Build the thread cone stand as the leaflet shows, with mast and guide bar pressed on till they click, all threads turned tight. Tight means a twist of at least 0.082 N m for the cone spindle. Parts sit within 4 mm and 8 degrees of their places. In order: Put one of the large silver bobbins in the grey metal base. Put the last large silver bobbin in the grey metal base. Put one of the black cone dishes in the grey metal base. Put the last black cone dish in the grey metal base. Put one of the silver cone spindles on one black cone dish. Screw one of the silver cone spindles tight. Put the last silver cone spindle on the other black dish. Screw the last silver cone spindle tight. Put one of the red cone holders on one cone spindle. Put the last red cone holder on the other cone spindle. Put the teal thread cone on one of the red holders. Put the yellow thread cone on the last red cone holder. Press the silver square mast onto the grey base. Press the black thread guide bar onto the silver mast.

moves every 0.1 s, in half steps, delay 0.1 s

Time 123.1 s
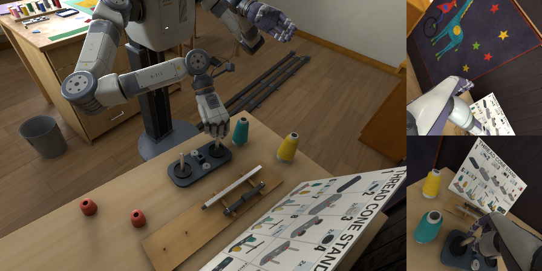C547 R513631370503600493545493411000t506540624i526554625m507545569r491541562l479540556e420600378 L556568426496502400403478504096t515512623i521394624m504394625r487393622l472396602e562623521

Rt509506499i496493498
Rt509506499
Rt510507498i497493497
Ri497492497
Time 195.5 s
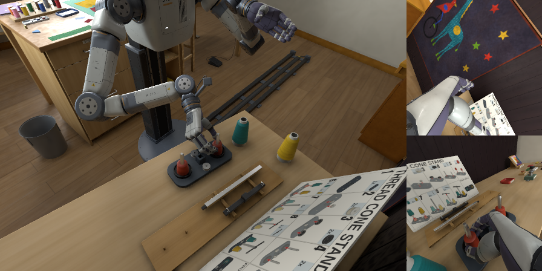C547 R512644370568566469460498408026t516525624i524566625m506566625r490543556l478541551e409629398 L556568426496502400403478504096t515512623i521394624m504394625r487393622l472396602e562623521

R500498500t500497500i500503500m500503500
Rt500496500i500505500m500505500
R500494500t500484500i500517501m500518500r500498504l500500503
R500482500t500480500i500522501m500522500l500499503
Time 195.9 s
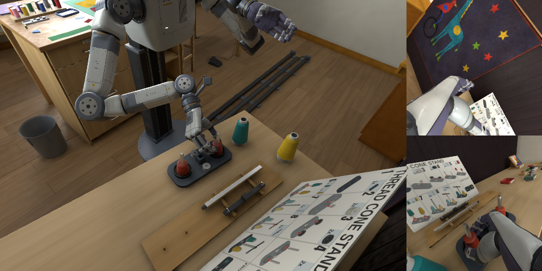C547 R512644370568566469460498408032t515522624i524569625m507569625r490543556l478541551e409629398 L556568426496502400403478504096t515512623i521394624m504394625r487393622l472396602e562623521

R502464500t500485500r500498507l501498506
R507440504r500500504e523488483
R516420510r500500504l500500503e539486477
R527406517502498499500l500500502
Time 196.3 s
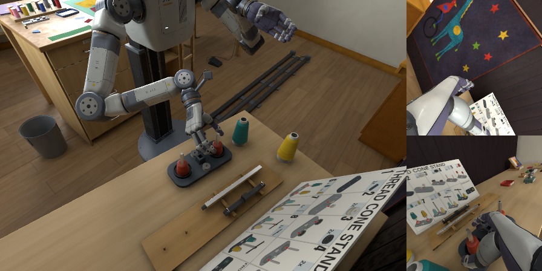C547 R513637370568566469460498408072t515503625i524590626m507591625r490541563l479539557e411628397 L556568426496502400403478504096t515512623i521394624m504394625r487393622l472396602e562623521

R537406526r500500502l500500502
R555424536500496498500
R567454545500496498500r500499501e594502503
R569488546501496496500r500499501e580506511
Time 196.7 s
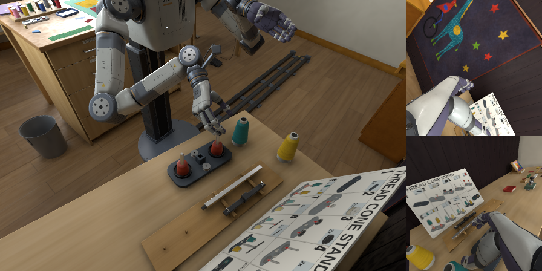C547 R520619375569566471462499408073t515502625i524591626m507591625r490541565l478539559e426627394 L555568426496502400403478504096t515512623i521394624m504394625r487393622l472396602e562623521

R560508540e560508517
R542518529500498498500
R528518519
R514512510
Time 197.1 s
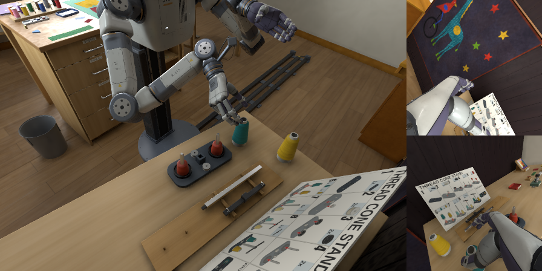C547 R532619383571565472464500407073t515502625i524591626m507591625r490540566l478539559e439628396 L556568426496502400403478504096t515512623i521394624m504394625r487393622l472396602e562623521

R505506503
hold
hold
hold
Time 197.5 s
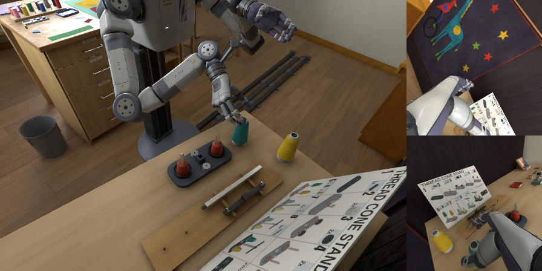C547 R534620385571565473464500407073t515502625i524591626m507591625r490540566l478539559e440629398 L556568426496502400403478504096t515512623i521394624m504394625r487393622l472396602e562623521

R500514500t500504500i500497500m500495500
R500532500
R500548500t500504500i500497500m500495500
R498552500t500504500i500497500m500495500
R500552502500498500500t500504500i500497500m500495500e476512506
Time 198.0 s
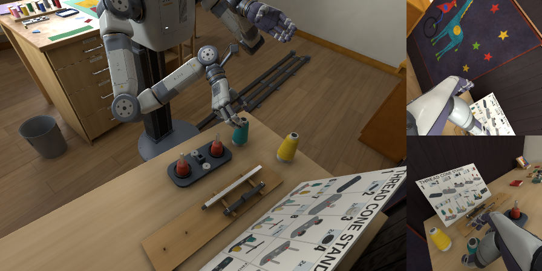C547 R534626385571565473464500407066t515506625i524588626m507586625r490540566l478539559e438631399 L556568426496502400403478504096t515512623i521394624m504394625r487393622l472396602e562623521

R500546500t500504500i500497500m500495500e478508505
R500534500t500504500i500496500m500495500e484506504
R500526500t500504500m500495500e488506505
R500514500t500504500i500496500m500495500e493504502
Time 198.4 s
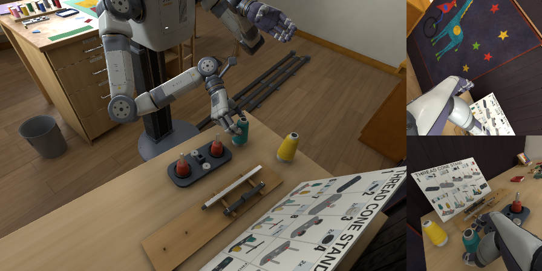C547 R534635385572565473465500406056t515511625i524584626m506580625r490540566l478539559e434633401 L556568426496502400403478504096t515512623i521394624m504394625r487393622l472396602e562623521

Rt500504500i500496500m500495500e498502500
Rt500504500i500495500m500495500
Rt500504500i500495500m500495500
Rt499504500i500494500m500495500
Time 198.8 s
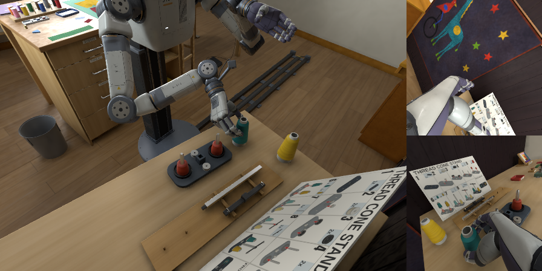C547 R534637385572565473465500406046t516516625i524579626m506574625r490540566l478539559e433634401 L556568426496502400403478504096t515512623i521394624m504394625r487393622l472396602e562624521

Rt499500500i500494500m500500499
Ri500494500m500501500
Ri500494500
Rt500502500i500498500m500499500
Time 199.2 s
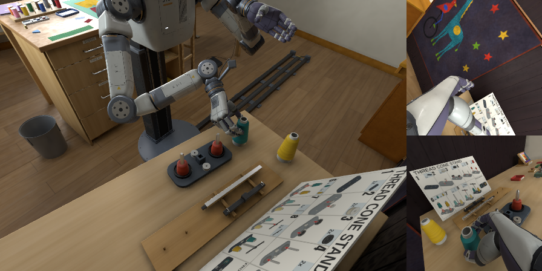C547 R534637385572565473465500406042t515516625i524572626m507573625r490540566l478539559e433633401 L556568426496502400403478504096t515512623i521394624m504394625r487393622l472396602e562623521

Rt501510499i499496499m500496499r500500499l501500499
Rt501518497i499493498m499492498r500500497l501500497
R500490500t502522495i499490497m499491497
R498468500i499489497r500500497l501500497
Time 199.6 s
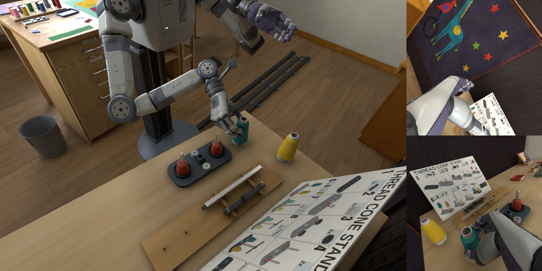C547 R534637385572565473465500406038t515518625i524570626m506572625r490540564l479539557e433633401 L556568426496502400403478504096t515512623i521394624m504394625r487393622l472396602e562623521

R495438497t502522495i499488497m500489497r500500497
R487412493r500500497l500500498e518474476
R479398486500502500500r500500497l500500498e518466467
R472392481e519460465
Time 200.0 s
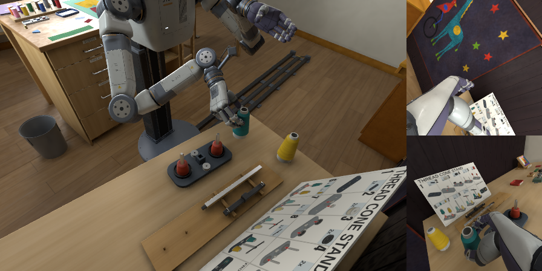C547 R532623384572564473465500406037t515518624i524570626m506571625r490540560l479540555e436631398 L556568426496502400403478504096t515512623i521394624m504394625r487393622l472396602e562623521

R458406471500502500500r500501497l500501498e502464467
R440428459500504500500e467472467
R424468448e430482477
R421510445498504500500r499501499l500501499e400492488
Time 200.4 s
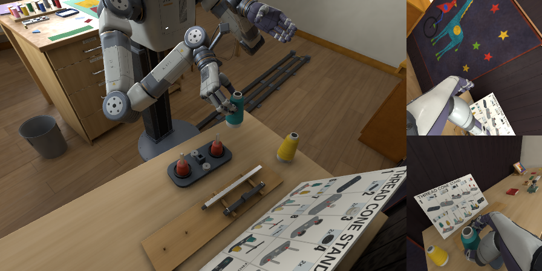C547 R522606377571564472463500407037t515518624i524570625m506571625r490541557l479540552e436624392 L556568426496502400403478504096t515512623i521394624m504394625r487393622l472396602e562624521

R438544458e401504502
R466562477500502498500e427512513
R489562493r500501499l500501499e456516518
R500552500500502500500e476514515
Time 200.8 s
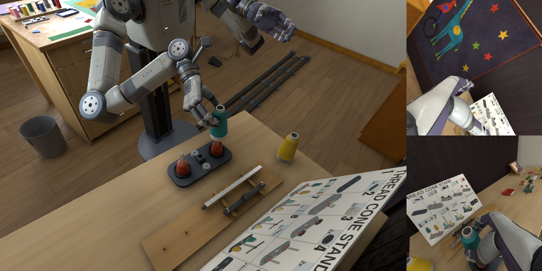C547 R512615370571564471461501408037t515518624i524570625m506571625r490541557l478541552e418624391 L555568426496502400403478504096t515512623i521394624m504394625r487393622l472396602e562624521

R502530500
R500514500
hold
hold
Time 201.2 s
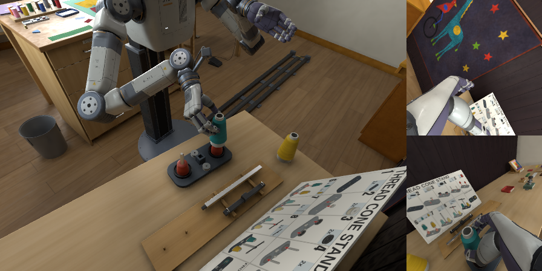C547 R512621370571564470461500408037t515518624i524570625m506571625r490542556l478542551e415626394 L556568426496502400403478504096t515512623i521394624m504394625r487393622l472396602e562623521

hold
R500508500501500502500
R502520499501500504500
R502532499501500504500
R502538500501500502500
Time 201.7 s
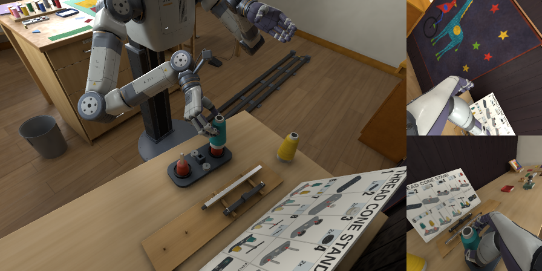C547 R512623370570565470461500408037t515518624i524570625m506571625r490542556l478542551e415626394 L556568426496502400403478504096t515512623i521394624m504394625r487393622l472396602e562624521

R500538500
R500532500
R500524500
R500516500
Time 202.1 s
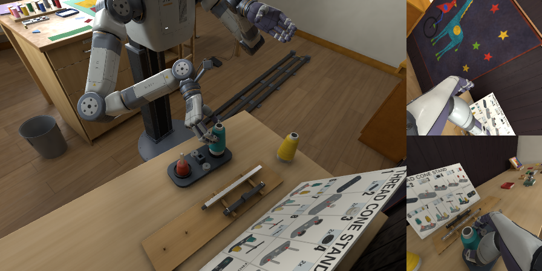C547 R512630370569566471461500408037t515518624i524570625m506571625r490542556l478542551e413628396 L556568426496502400403478504096t515512623i521394624m504394625r487393622l472396602e562623521

R500510502
hold
hold
hold
R500498500t502516497i499491498m500492497r500501500
